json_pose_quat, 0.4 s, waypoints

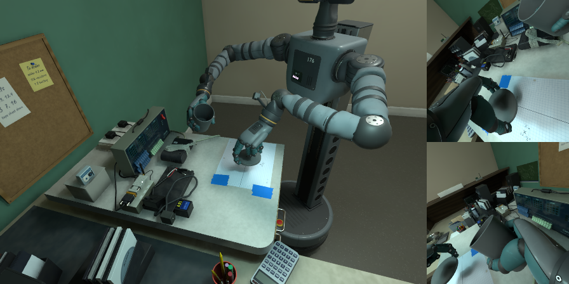R 499 -102 973, 0 84 -55, 100 0 0, 49, tips 16 13 124, 21 79 125, 4 76 125, -12 77 121, -27 85 109. L 427 93 920, 2 -1 -100, -100 0 -2, 78, tips 15 2 124, 24 -91 126, 6 -92 125, -9 -40 59, -21 -40 53. Camera 774 586 1455, -32 -72 -61, -88 46 -8
{"right": {"position": [0.499, -0.102, 0.973], "rotation": [0.338, -0.622, -0.621, -0.336], "gripper": 0.049, "thumb": [0.016, 0.013, 0.124], "index": [0.021, 0.079, 0.125], "middle": [0.004, 0.076, 0.125], "ring": [-0.012, 0.077, 0.121], "little": [-0.027, 0.085, 0.109]}, "left": {"position": [0.427, 0.093, 0.920], "rotation": [0.005, -0.707, 0.707, -0.009], "gripper": 0.078, "thumb": [0.015, 0.002, 0.124], "index": [0.024, -0.091, 0.126], "middle": [0.006, -0.092, 0.125], "ring": [-0.009, -0.040, 0.059], "little": [-0.021, -0.040, 0.053]}}

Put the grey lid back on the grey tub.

{"right": {"gripper": 0.034, "thumb": [0.016, 0.043, 0.119], "index": [0.021, 0.063, 0.123], "middle": [0.004, 0.065, 0.122], "ring": [-0.012, 0.069, 0.120], "little": [-0.027, 0.084, 0.109]}, "left": {"position": [0.452, 0.051, 0.990], "rotation": [-0.070, -0.703, 0.703, -0.078], "gripper": 0.064, "thumb": [0.016, -0.015, 0.125], "index": [0.023, -0.084, 0.126], "middle": [0.006, -0.084, 0.125], "ring": [-0.010, -0.041, 0.057], "little": [-0.021, -0.041, 0.052]}}
